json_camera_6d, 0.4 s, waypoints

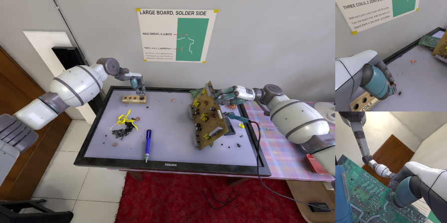R 260 -50 689, -81 30 51, -59 -45 -67, 0, tips 22 52 152, 31 69 154, 7 70 154. L -162 -120 842, 30 78 55, -38 62 -68, 1, tips 21 -42 153, 24 -71 155, 9 -55 79. Base. Head 0 52. Camera 1315, 0 -62 -78
{"right": {"position": [0.260, -0.050, 0.689], "rotation": [-0.027, 0.842, -0.539, -0.591, -0.448, -0.671], "gripper": 0.000, "thumb": [0.022, 0.052, 0.152], "index": [0.031, 0.069, 0.154], "middle": [0.007, 0.070, 0.154]}, "left": {"position": [-0.162, -0.120, 0.842], "rotation": [0.875, 0.006, -0.485, -0.382, 0.624, -0.682], "gripper": 0.001, "thumb": [0.021, -0.042, 0.153], "index": [0.024, -0.071, 0.155], "middle": [0.009, -0.055, 0.079]}, "base": [0.000, 0.000, 0.000], "head": [-0.001, 0.902]}

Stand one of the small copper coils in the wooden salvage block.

{"right": {"position": [0.260, -0.051, 0.688], "rotation": [-0.028, 0.843, -0.538, -0.585, -0.450, -0.674], "gripper": 0.000, "thumb": [0.024, 0.075, 0.142], "index": [0.029, 0.053, 0.147], "middle": [0.007, 0.058, 0.147]}, "left": {"position": [-0.281, -0.150, 0.876], "rotation": [0.777, 0.437, -0.453, -0.626, 0.608, -0.488], "gripper": 0.000, "thumb": [0.022, -0.050, 0.151], "index": [0.026, -0.062, 0.152], "middle": [0.009, -0.055, 0.079]}, "base": [0.000, 0.000, 0.000], "head": [-0.001, 0.902]}
